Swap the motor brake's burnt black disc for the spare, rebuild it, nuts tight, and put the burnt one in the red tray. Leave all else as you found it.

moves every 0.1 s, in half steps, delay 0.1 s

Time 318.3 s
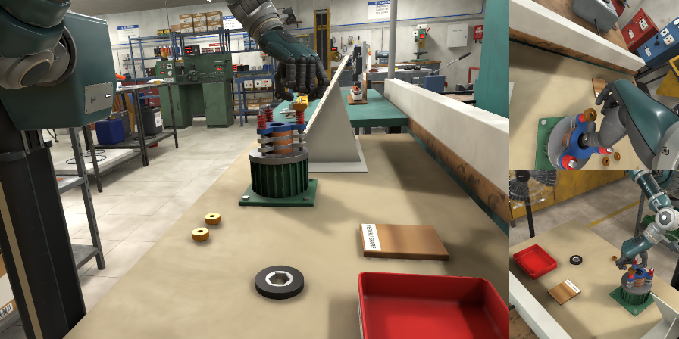C516 R521515426500600500572500431020t517522607i517571607m506544574r490542564l478540558e463436377

R473462480500488500500r500499501l501499501
R453476458500474500500i500501500e446490430
R433488438500454500500r500499501
R419500429499440502500l500499501
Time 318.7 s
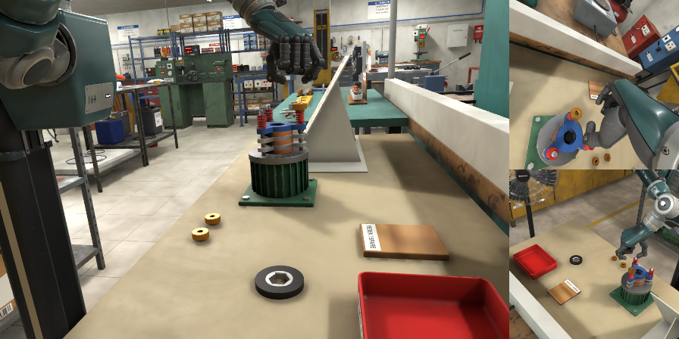C516 R515508420500600500581500441022t517521607i517572607m506544574r490541565l479540559e453434362

R416504426499434502500
R418506426499432502500
R416506426500430500500
R417514428502430501500
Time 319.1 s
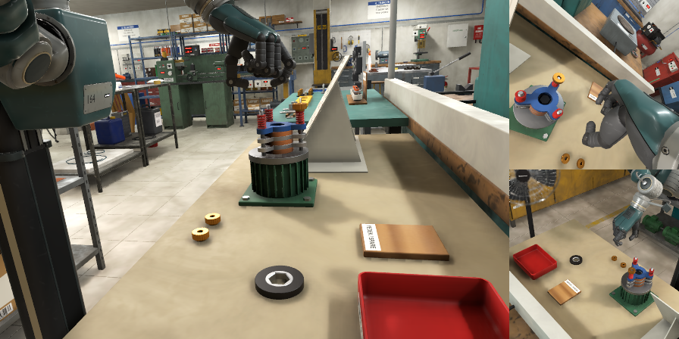C516 R498509404500600500599500485022t517521607i517572607m506544574r490540566l478539560e428451333

R422528432501430503500
R432548442499430502500
R441570451500432500500
R451588459500436500500e403622499
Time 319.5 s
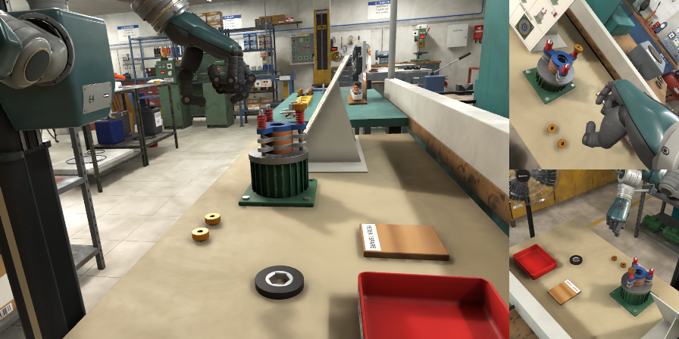C516 R483516390500600501594500534022t517521607i517572607m506544574r490540566l478539560e402486322

R465600468500444500500e423570509
R474608478497452501500e447526507
R485610488498460499500e473500503
R491606495498466499500e498486499
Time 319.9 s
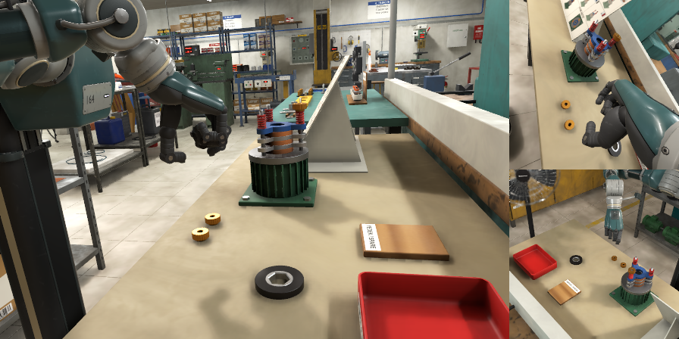C516 R477537384500600500575500566022t517521607i517572607m506544574r490540566l478539560e391494323

R496596499500472500500e514482496
R497574501500480500500e520486497
R497540501501488498500e511490498
R497512503e503494499
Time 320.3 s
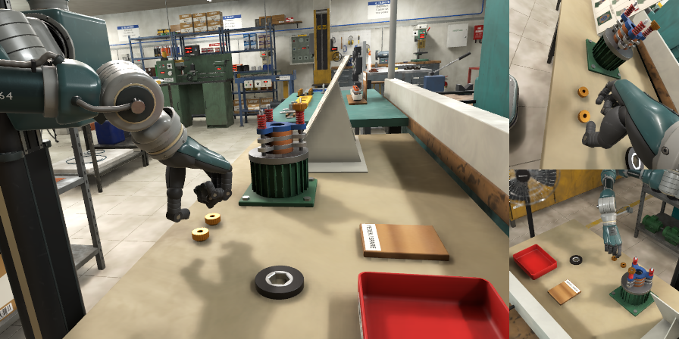C516 R476555383499600500562500578022t517521607i517572607m506544574r490540566l478539560e395490322

Re497498501
hold
hold
R499500502
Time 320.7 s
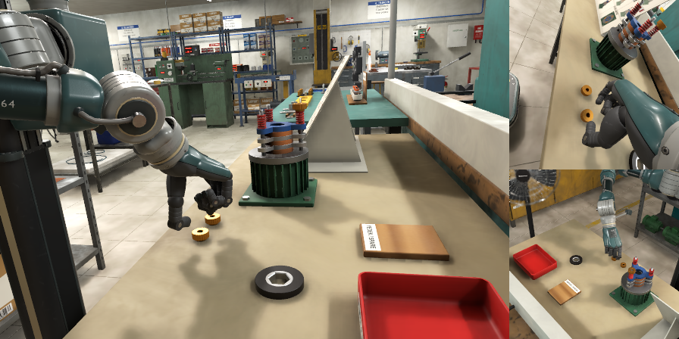C516 R476556383500600501561499579022t517521607i517572607m506544574r490540566l478539560e395490322

hold
hold
R499500502
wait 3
R499518502
R499538502t500503500i500497500
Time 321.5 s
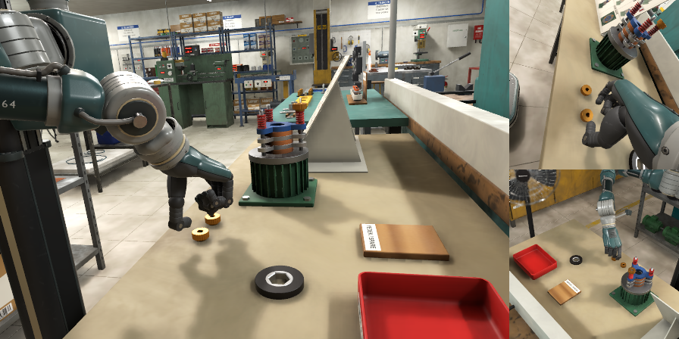C516 R476557383500600501561499579022t517521607i517572607m506544574r490540566l478539560e396490322

R497542501t500505500i500495501
R497530501498500499500
R497516501t500503500i500495500
Rt500502500
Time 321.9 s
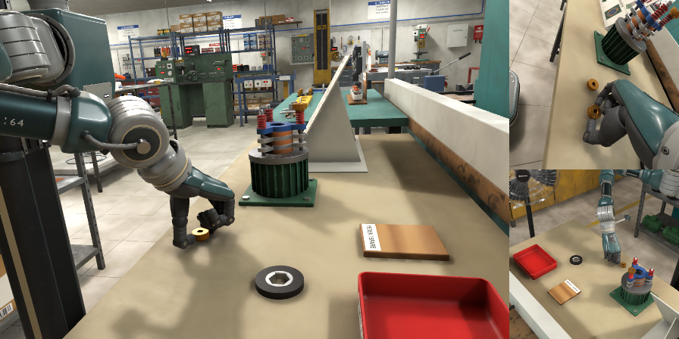C516 R476564383500600500561500579015t517526607i517567608m506544574r490540566l478539560e398489322

R499500502t500502500i500497500
Rt500498500i500499500
Rt501510496i502489495m500500498r500500499l501501498
Rt502521490i504480488m500500497r500500497
R499494504t503523489i505479487m500500497l501500497
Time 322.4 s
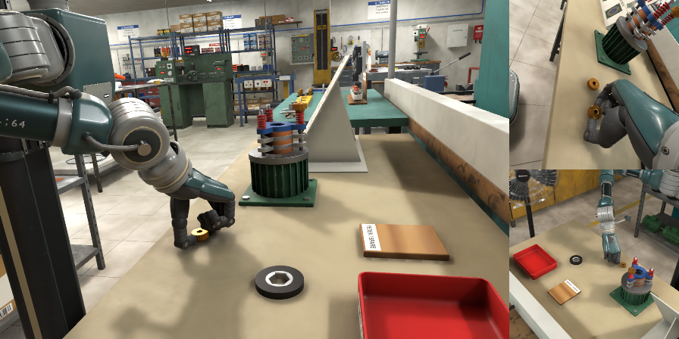C516 R477564383500600500561500579010t517528606i518563607m506544572r490540565l479540558e398489322

R499466504500498500500t502518492i503483490m500500497r500500497l501500497
R499434502500490500500t502517493i502483492m500500497r500500497
R499410502500468500500t502514494i503485493m500500497r500500497l500500498
R501398503499448502500t502512495i500487494m500500497r500500497l500500498
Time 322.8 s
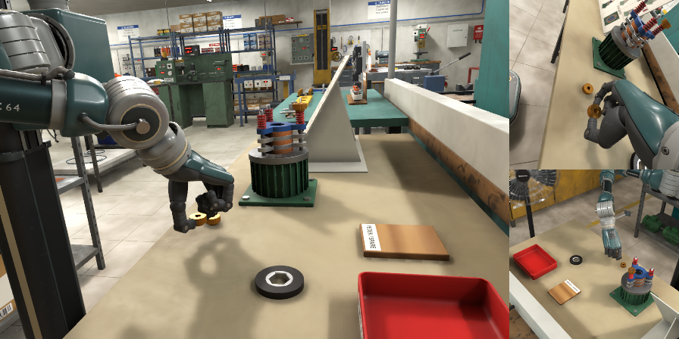C516 R476553383500600500553500585009t516529606i524563608m506544568r490540561l479539555e396489322

R503390503502436501500t503508497i496490496m500500497l500500498
R504390508502430501500t502505498i499492497m500500497r500501497l500501498
R509394518502418501500t500503498i499494497m500500497l500501498
R518402534499406502500t500502498i500495497m500501498
